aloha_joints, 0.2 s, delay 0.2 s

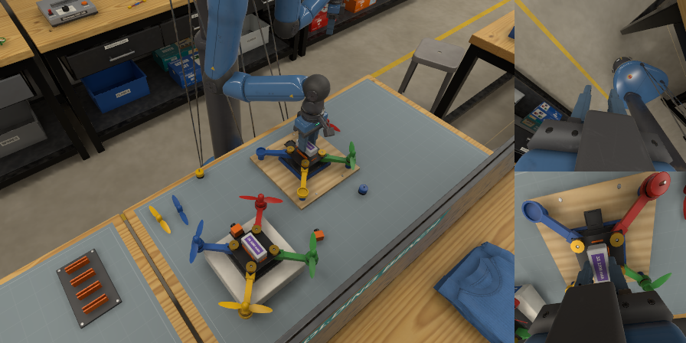R joints 3 -21 129 0 -109 -153, 299 -226 903, 0 0 -100, 50 87 0, 31. L joints 67 -9 121 0 -112 -57, 190 480 910, 0 0 -100, 18 -98 0, 33. Torso joints 748. Base. Camera 437 -993 1720, -23 58 -78, 93 38 0
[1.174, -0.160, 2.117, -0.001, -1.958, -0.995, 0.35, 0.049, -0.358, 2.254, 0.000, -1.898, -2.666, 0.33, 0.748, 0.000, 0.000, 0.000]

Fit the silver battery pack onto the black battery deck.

[1.174, -0.160, 2.117, -0.001, -1.958, -0.995, 0.35, 0.052, -0.358, 2.250, 0.000, -1.894, -2.667, 0.00, 0.748, 0.000, 0.000, 0.000]
